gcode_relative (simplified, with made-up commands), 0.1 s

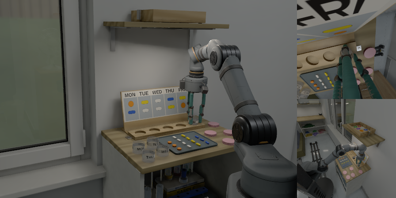R 318 -542 835, 0 -1 -100, -27 -96 1, 44. Base. Camera 183 742 1253, 26 -93 -25, -96 -27 2

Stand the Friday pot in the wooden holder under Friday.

G91 G1 X0.0 Y0.0 Z0.0 A0.2 B-0.1 C0.0 S41.1
